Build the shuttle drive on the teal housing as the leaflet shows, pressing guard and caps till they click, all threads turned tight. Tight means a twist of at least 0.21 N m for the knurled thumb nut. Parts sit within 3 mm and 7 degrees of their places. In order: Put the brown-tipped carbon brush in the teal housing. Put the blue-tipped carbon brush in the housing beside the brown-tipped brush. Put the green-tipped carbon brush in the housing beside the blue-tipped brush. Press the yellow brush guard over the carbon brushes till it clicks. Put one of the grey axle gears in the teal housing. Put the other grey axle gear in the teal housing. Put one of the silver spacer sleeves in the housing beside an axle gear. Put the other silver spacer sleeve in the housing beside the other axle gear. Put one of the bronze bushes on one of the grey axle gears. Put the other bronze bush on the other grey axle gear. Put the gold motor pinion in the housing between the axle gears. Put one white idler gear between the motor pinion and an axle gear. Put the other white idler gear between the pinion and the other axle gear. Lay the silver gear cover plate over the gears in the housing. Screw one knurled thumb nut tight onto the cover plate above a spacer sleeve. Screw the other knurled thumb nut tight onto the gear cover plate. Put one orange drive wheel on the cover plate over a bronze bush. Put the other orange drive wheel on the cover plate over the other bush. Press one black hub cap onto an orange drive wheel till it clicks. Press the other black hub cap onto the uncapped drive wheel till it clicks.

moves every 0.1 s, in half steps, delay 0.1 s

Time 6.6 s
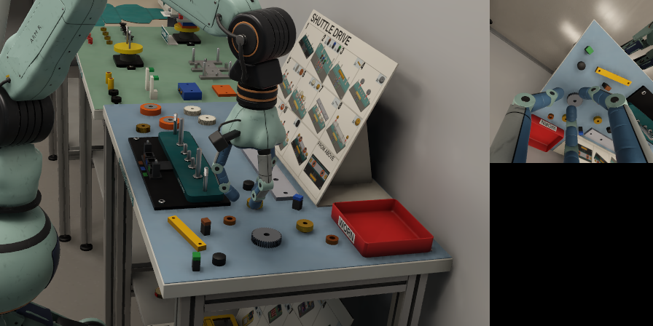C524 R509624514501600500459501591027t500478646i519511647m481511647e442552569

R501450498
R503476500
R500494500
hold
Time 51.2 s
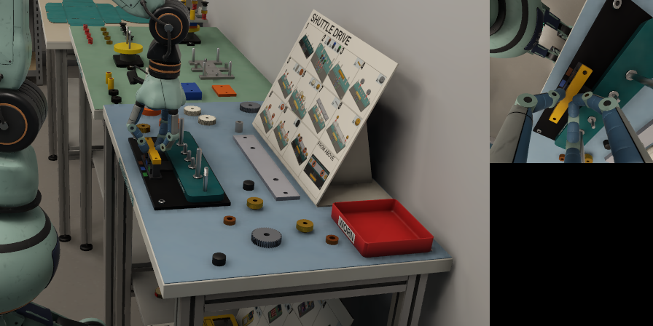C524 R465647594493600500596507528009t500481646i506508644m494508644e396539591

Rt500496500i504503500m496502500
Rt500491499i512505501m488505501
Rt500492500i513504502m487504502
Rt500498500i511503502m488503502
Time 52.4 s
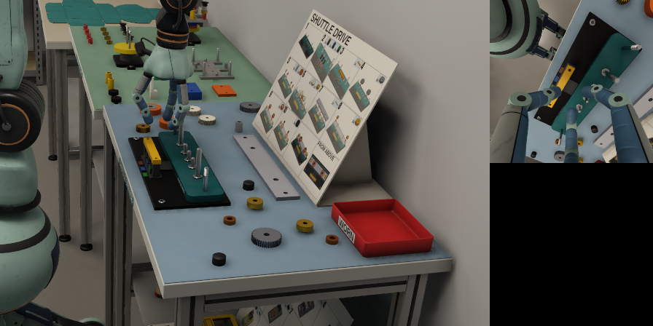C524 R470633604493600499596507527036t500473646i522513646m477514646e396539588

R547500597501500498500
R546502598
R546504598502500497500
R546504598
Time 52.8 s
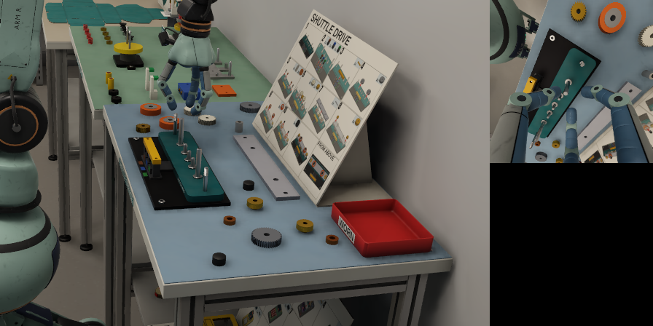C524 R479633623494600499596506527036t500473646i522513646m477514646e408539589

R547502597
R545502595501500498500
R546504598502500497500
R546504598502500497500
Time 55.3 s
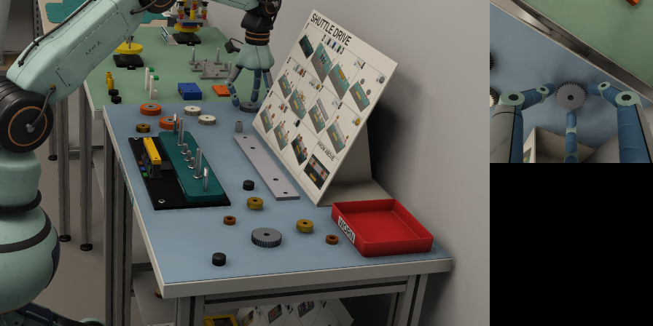C524 R514656696500600500596500528058t500463646i532519647m468518646e455577635

hold
hold
Rt500505500i496498500m504498500
hold
hold
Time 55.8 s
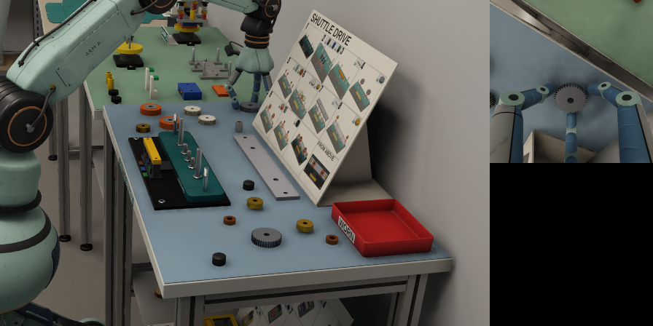C524 R514656696500600500596500528055t500465646i531518646m469518646e455577635

Rt500505500i496498500m504498500
Ri496498500m504498500
Rt500499500i496498500
Rt500499500i496497500m499500500
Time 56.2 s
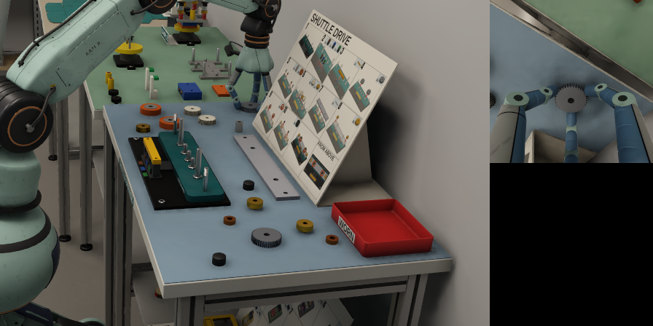C524 R514656696500600500596500528047t500468647i526515647m473516647e455577635

Rt500504499i497498499m504497499
Rt500511497i489493496m512493496
Rt500517494i481489491m520489491
R500498500t500517493i480488490m521488490
R500486500t500516494m520488491
R498468499
R497442493
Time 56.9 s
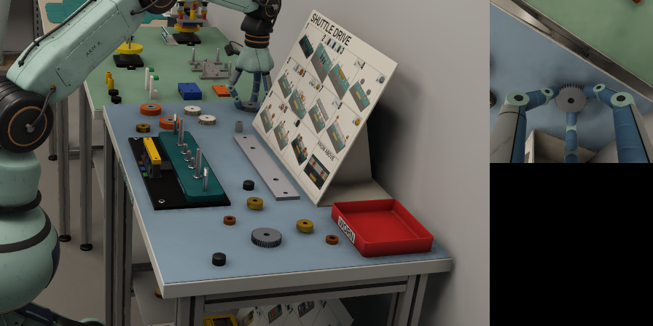C524 R514655696500600500596500528042t500471646i525514646m474515646e455576635

R495422487i480489491m520489491
R486414471
R476420454
R467438433
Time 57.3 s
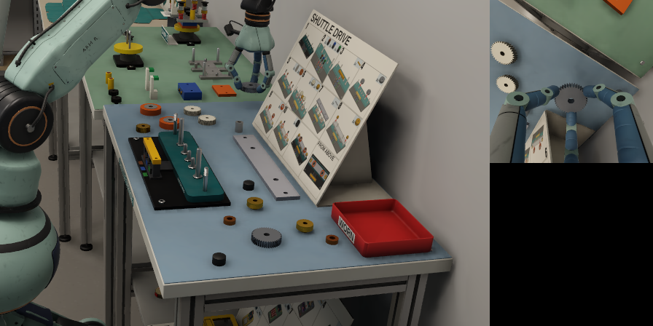C524 R512638691500600500596500528042t500471646i525515646m474515646e450567629

R460462418
R457480411
R456490410
R455496407
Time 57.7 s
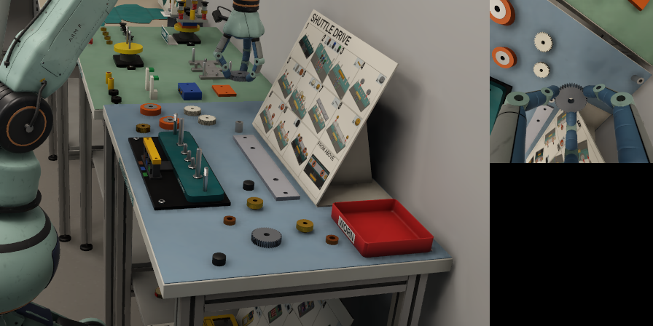C524 R503631673500600500596500528042t500471646i525515646m474515646e439553614

R455498407
R456498410
R456498410
R455498407
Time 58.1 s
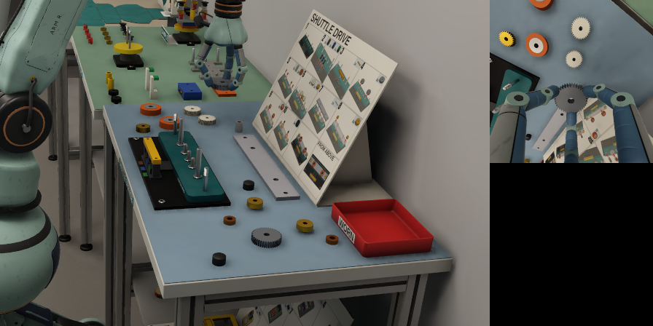C524 R493631653500600500596500528042t500471646i525515646m474515646e426544600

R454498409
R456498410
R456498410
R458498414
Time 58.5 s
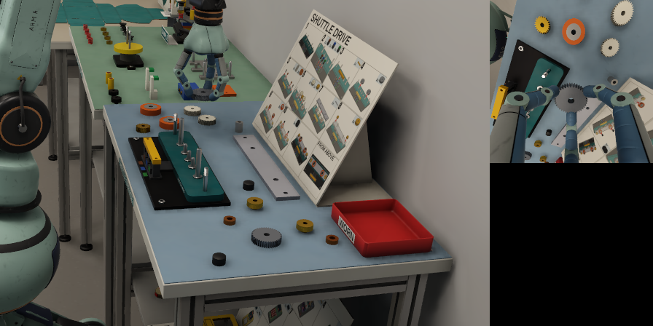C524 R483631633500600500596500528042t500471646i525515646m474515646e411540590

R464500423
R475508446
R486514471
R497510490500500500500
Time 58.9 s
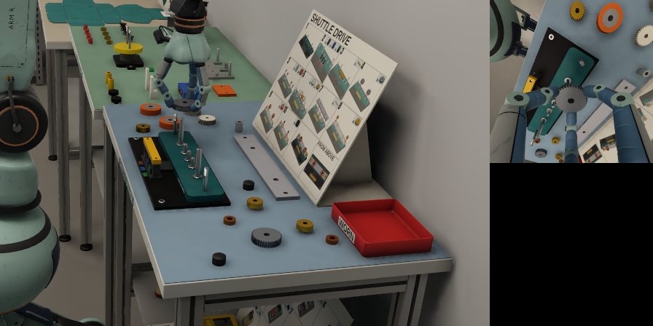C524 R477632619500600500596500528042t500471646i525515646m474515646e403539587

hold
hold
R500500500
hold
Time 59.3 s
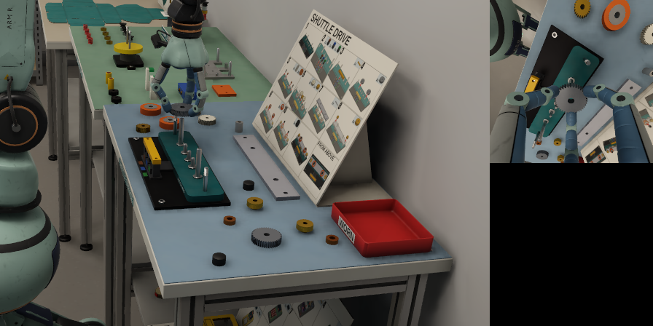C524 R476633618500600500596500528042t500471646i525515646m474515646e402539586

hold
hold
R500508500497500500500
R500518500497498500500
R502518501
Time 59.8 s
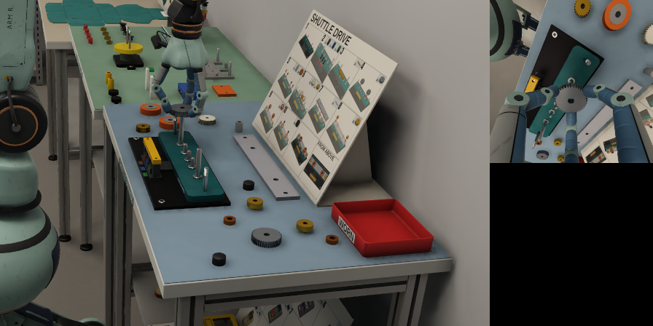C524 R476635618500600499596500528042t500471646i525515646m474515646e403539587

R500514500
hold
R500502500
hold
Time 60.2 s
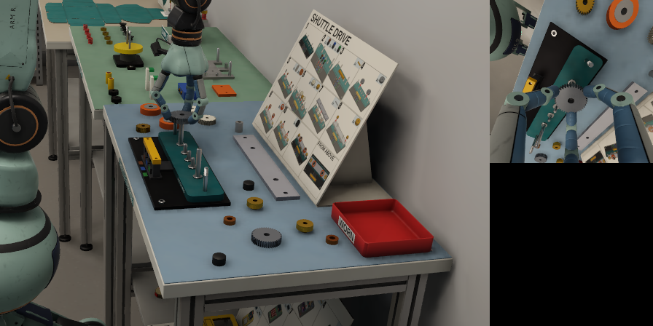C524 R476637618500600499596500529042t500471646i525515646m474515646e404539587

hold
R500516500
R500532500i480490491m521490491
R500538500
R498536499
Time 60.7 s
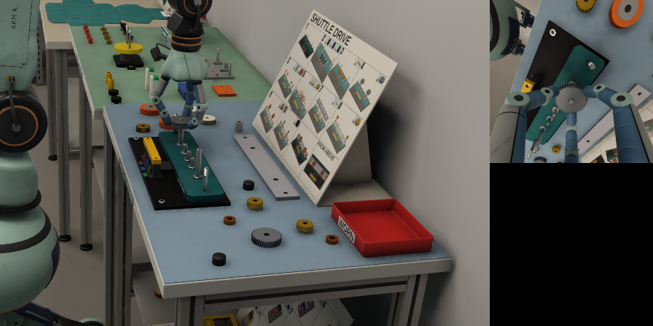C524 R476641618500600499596501529042t500471646i525515646m474515646e406539588

R498536499
R500534500
R500522500
R500510500
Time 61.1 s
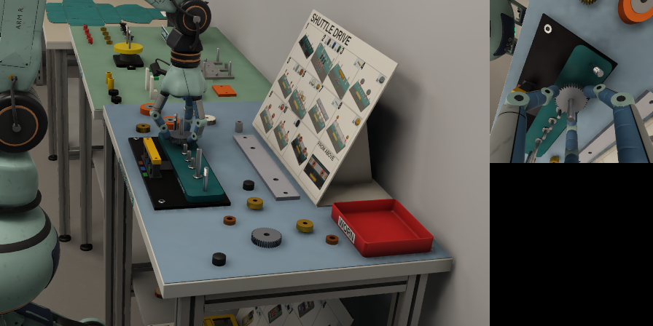C524 R476649618500600499596501529042t500471646i525515646m475516646e410540590

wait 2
R500500500t500512496i485492494m515492494
Rt500504499i495497499m505497499
Rt500499500i501500500m499501500
Rt500497500i502502500m497502500
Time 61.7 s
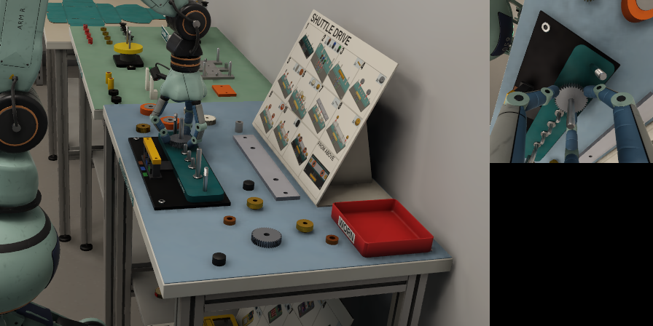C524 R476650618500600499596500529044t500470646i526515646m474516646e410540590

Rt500495500i504503500m496502500
Rt500493500i506504500m494503500
Rm496502500
Rt500497500i503501500m497501500
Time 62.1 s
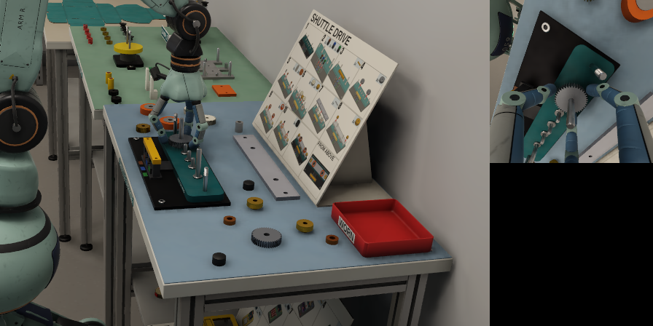C524 R476651618500600499596500529058t500463646i531519646m468519646e410540590

R498498499
R500488500
R501472498
R505446493
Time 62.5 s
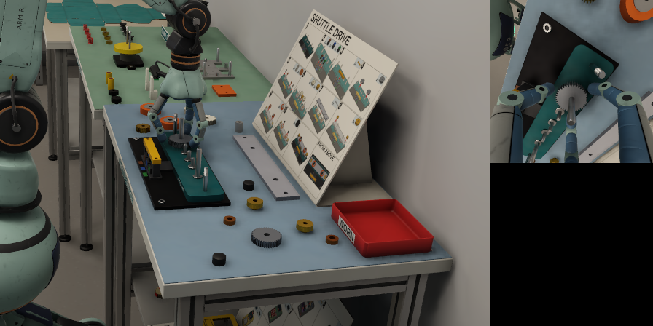C524 R476647618500600499596500529059t500462646i532519646m467519646e409540589

R510426482500498500500
R522426459500496500500
R533440435499494502500
R542462419
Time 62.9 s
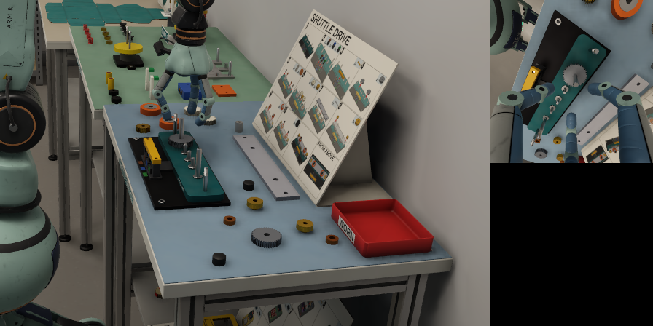C524 R481632609500600499595500531059t500462646i532519646m467519646e403539589

R546484410500496500500
R548496407500496500500
R549500402498496499500
R549502402498496499500
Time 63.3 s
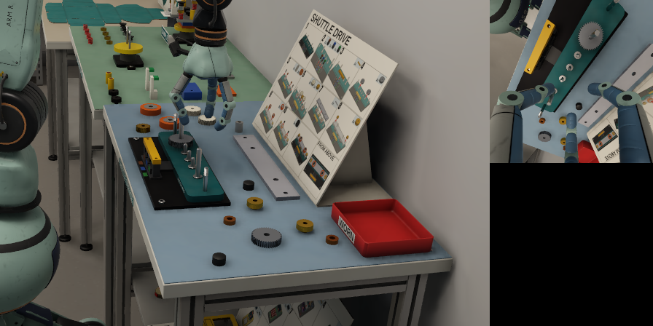C524 R491630589499600500594500534059t500462646i532519646m467519646e409540592

R549502402498496499500
R551504404498494499500
R548504404
R548502404498496499500
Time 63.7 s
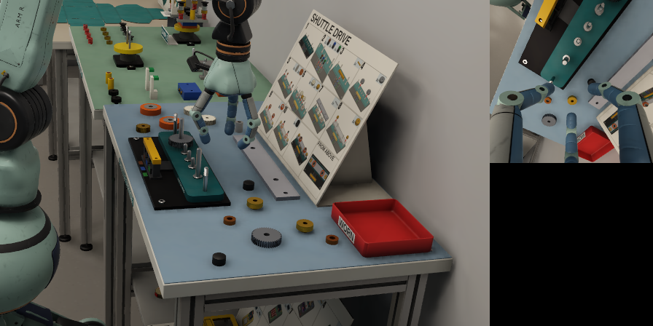C524 R501630568499600501593500537059t500462646i532519646m467519646e422542590

R549502402498496499500
R548504404498496499500
R549506402498496499500
R546520410498494499500
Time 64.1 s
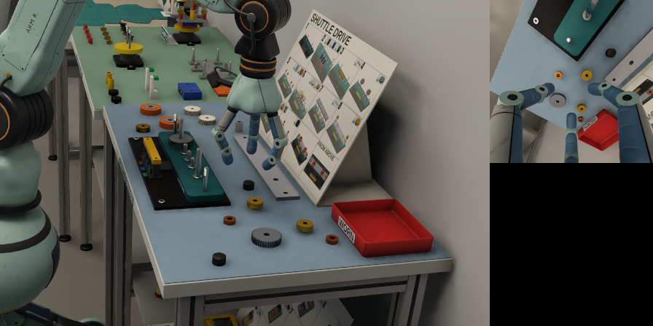C524 R512630547499600501591500540059t500462646i532519646m467519646e436547582

R543540415
R532562437498496499500
R520578458498496499500
R509570480
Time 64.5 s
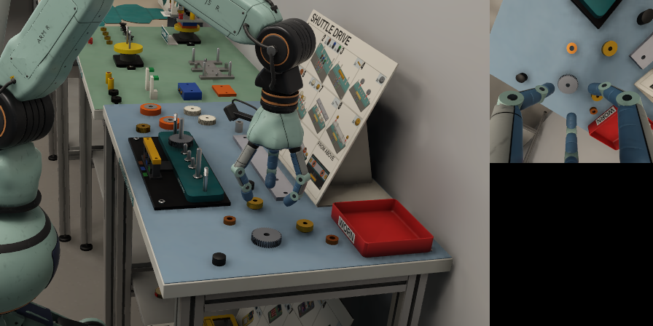C524 R519642533499600501590500544059t500462646i532519646m467519646e447554573

R502550494
R500524500
hold
hold
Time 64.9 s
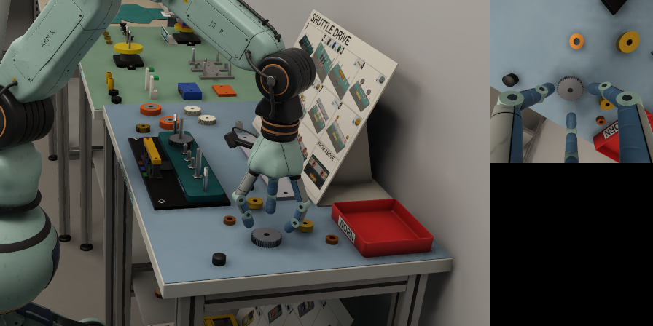C524 R520649532500600500590500544059t500462646i532519646m467519646e449556572

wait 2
R498518499
R498536499
R498538499
R498530499
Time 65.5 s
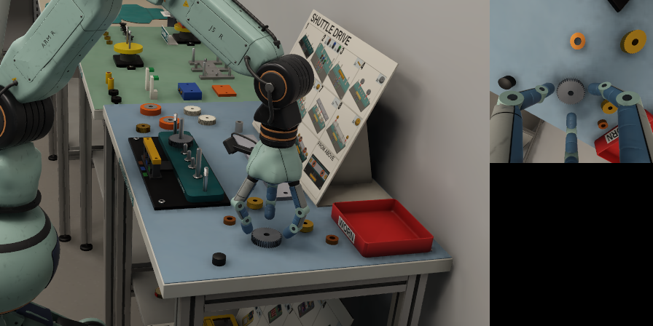C524 R519652532500600500590500544059t500462646i532519646m467519646e450557572

R499516502
R499506502
hold
hold
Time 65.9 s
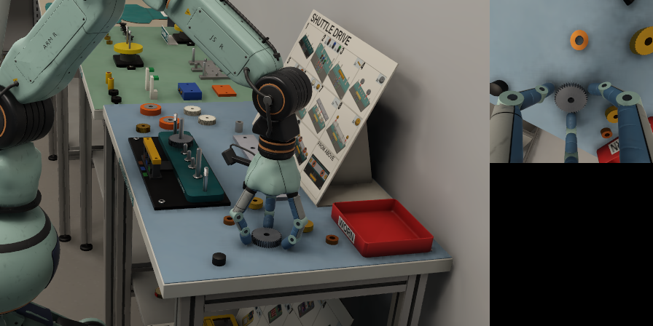C524 R519656532500600500590500544060t500462646i532519646m467519646e451557571

Rt500504500i496497500m504498500
hold
Rt500504500i496497500
Rt500504500i496498500m504498500
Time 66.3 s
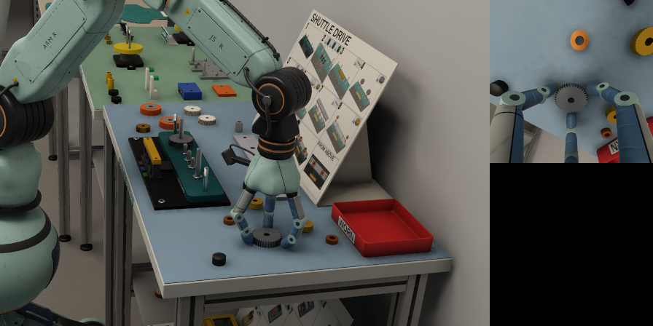C524 R519656532500600500590500544053t500466646i529516646m469518646e451557571

Rt500504500i496498500m504498500
Rt500504500i496498500
Rt500499500i499500500m504498500
Rt500499500i501500500m504498500
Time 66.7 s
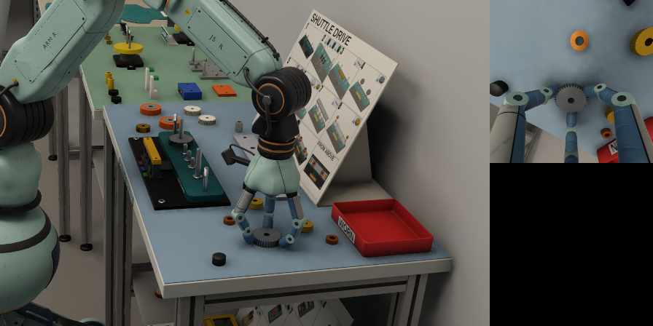C524 R519656532500600500590500544047t500469646i526516647m471517646e451557571

Ri501500500m504498500
Rt500501500i498499500m501500500
Rt500507498i490494497m508495497
R500502500t500513496i482490493m516491494
R500498500t500516494i479488490m520488491
R501486498
R500466500
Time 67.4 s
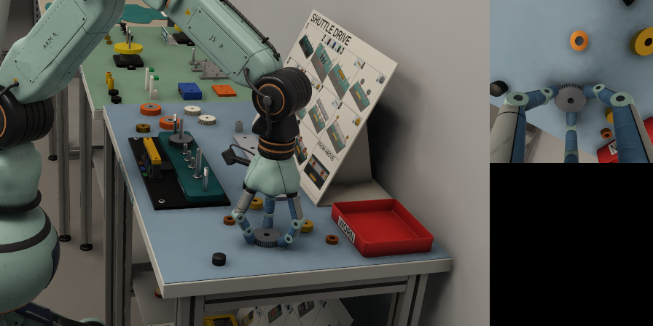C524 R519656532500600500590500544043t500470646i524514646m474515646e451557572

R497438505
R492418514
R480412532500498500500
R466422552
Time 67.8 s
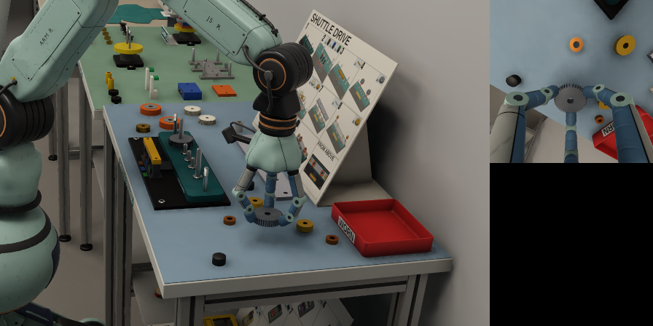C524 R518642534500600500590500544042t500470646i524514646m474515646e444552576

R454442568
R446464580
R443484585
R442496589
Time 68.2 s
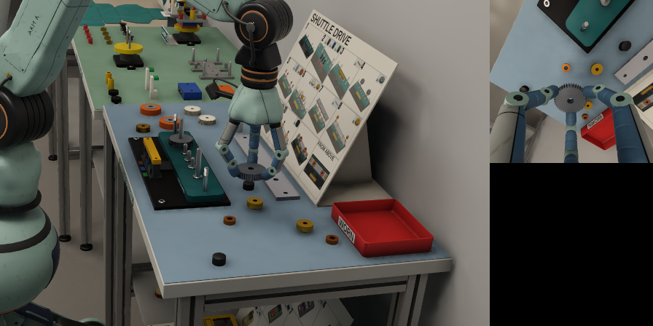C524 R509632547501600500590500544042t500470646i524514646m474515646e433546583

R442500589
R441498588
R443498585i482488492m519490492
R448502578
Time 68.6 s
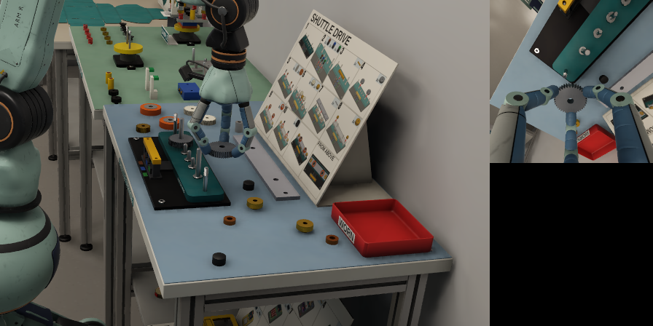C524 R494631569501600499590500544042t500470646i524514646m474515646e413540593

R464510555
R479516529
R495512511
R498504503
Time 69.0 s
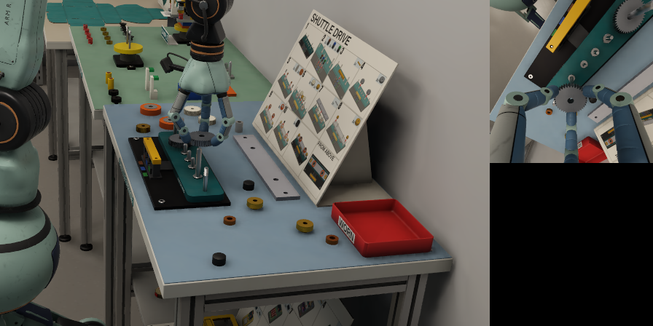C524 R487633579500600500590500545042t500470646i524514646m474515646e408540593

hold
R500500500
hold
hold
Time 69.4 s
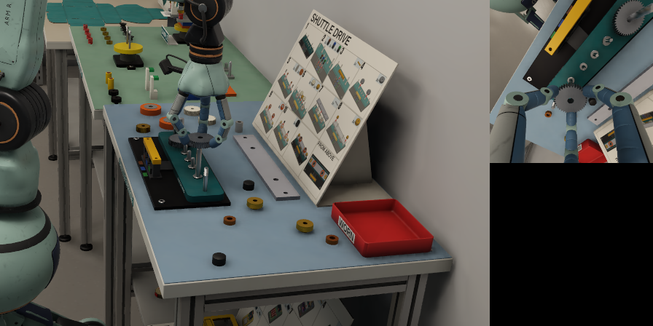C524 R487634579500600500590500544042t500470646i524514646m474515646e408540593

hold
R499508502499506502500
R499516502499510502500
R500516500
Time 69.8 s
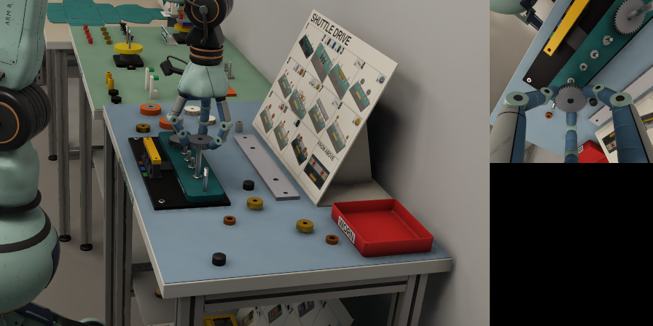C524 R487636580499600500591501541042t500470646i524514646m474515646e409540593

R500512500
hold
R500502500
hold
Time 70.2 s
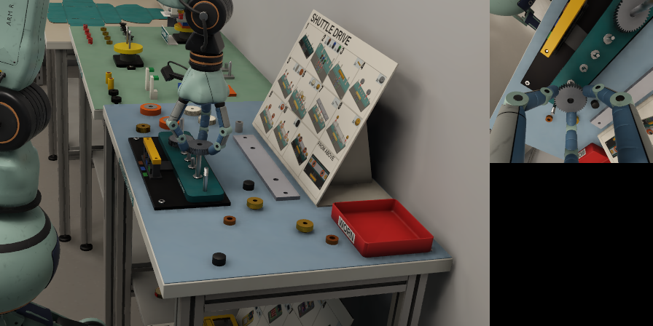C524 R487637580499600500591501541042t500470646i525514646m474515646e410540593

R500500500t500516494i481490491m518488492
R500502500
R500516500
R500530500
R500536500
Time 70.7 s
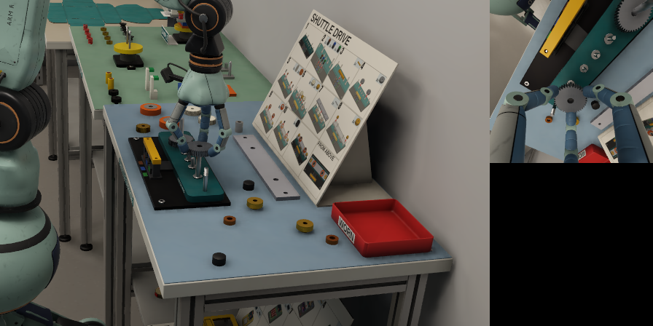C524 R487639580499600500591501541042t500470646i524514646m474514646e410540593

R500538500
R500538500
R500534500
R500522500
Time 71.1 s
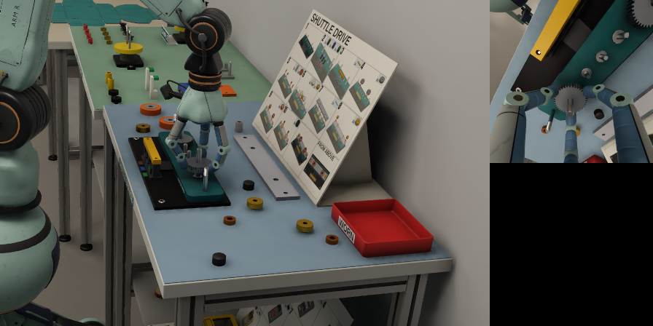C524 R487648580499600500591501541042t500470646i524514646m474514646e416541592

R500510500
hold
hold
Rt500512496i486491494m515492494
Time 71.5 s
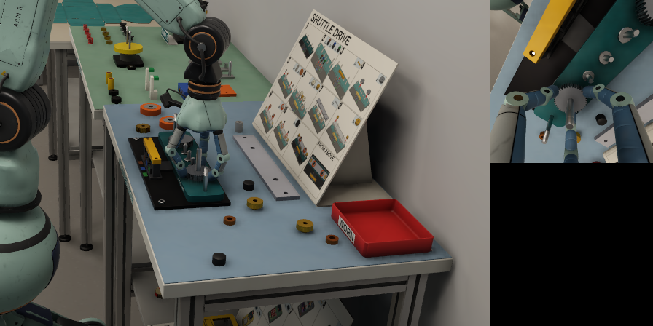C524 R487651580499600500591501541042t500470646i524514646m474514646e416541592

Rt500504499i495497499m505497499
Rt500499500i501501500m499500500
Rt500497500i503502500m497501500
Rt500495500i504502500m496502500
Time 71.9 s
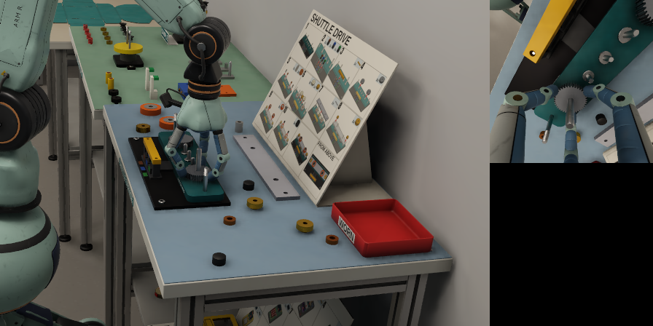C524 R487651580500600500591500541046t500468646i525515646m472515646e416541592

Rt500493500i507504500m495504500
Rt500496500
Ri504502500
R500498500
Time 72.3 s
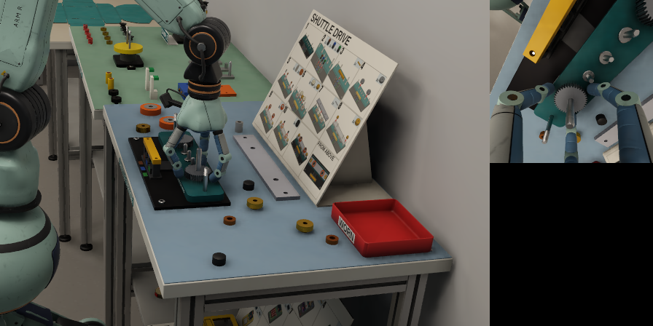C524 R487651580500600500591501541058t500462646i532519646m468519646e416541592

R500488500
R501476506
R503472531
R508474555500500497500
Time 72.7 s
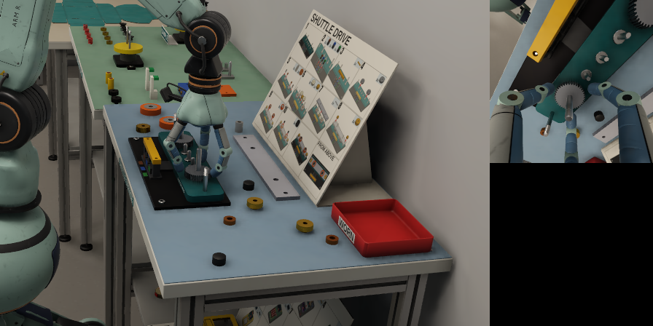C524 R488646582500600500591500541059t500462646i532519646m467519646e414540592

R506484541
R502496514
hold
hold
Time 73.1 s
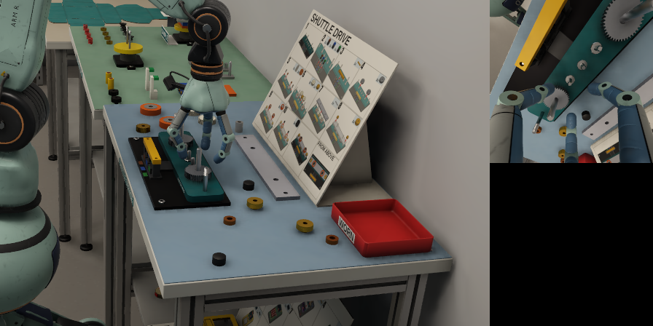C524 R488644588501600500591499541059t500462646i532519646m467519646e412540592

R506496543501500498500t500505500i495497500m505497500
R512492587502498497500t500511500i490494500m510494500
R514490605501498496500t500511500i490494500
R514490605501500496500t500511500i490494500m510494500
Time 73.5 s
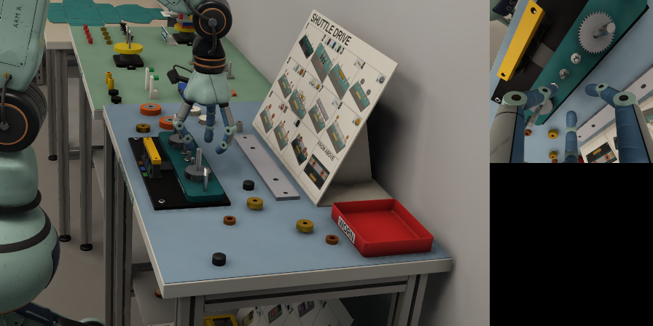C524 R490643600502600500591498541046t500469646i527515647m473516646e412540592

R515492604503500495500t500502500i496498499m503498499
R515492604503498495500t500507497i490494496m510494496
R515492604503498495500t500501500i498499500m502499500
R518494603503500495500t500507498i492495497m508496497
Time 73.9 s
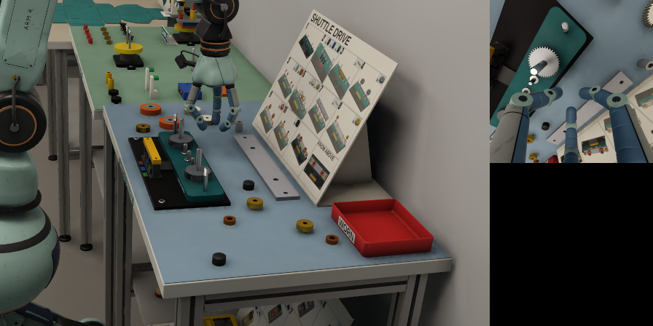C524 R494641625506600501591494542024t500478645i516510645m483510644e418541593

R521496603503500495500t500500502i503501502m498501502
R521498603503498495500t500502500i496498499m504498499
R521498603503498495500t500497501i503502502m496502502
R522500601503500495500i503502502m498501502
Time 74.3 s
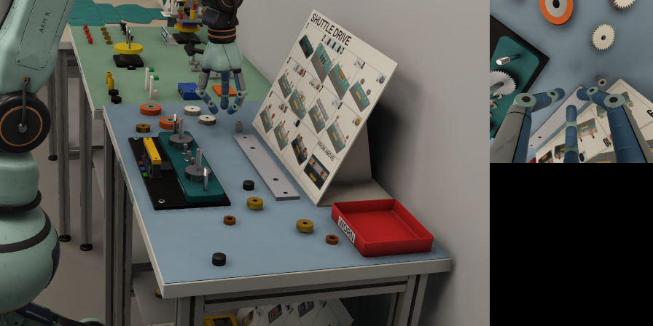C524 R498640648510599502590490542021t500480646i515509645m484509645e427545600

R523500602503500495500t500498501
R525502601503498495500t500500501i502501501
R529502598503498495500
R531502598503498495500
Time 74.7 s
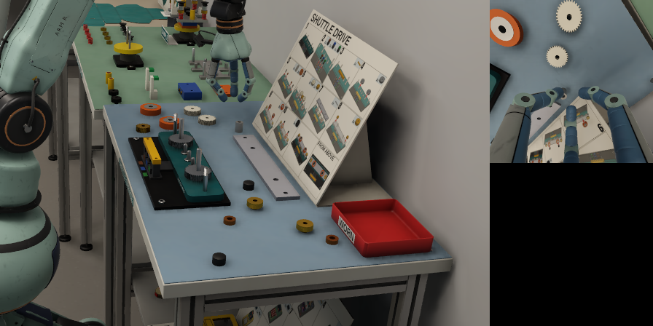C524 R504640670513599503590487542027t500478647i519511647m481511647e436551612

R537504597502498494500
R544504594502500494500
R553506588503500495500
R561506580503498495500
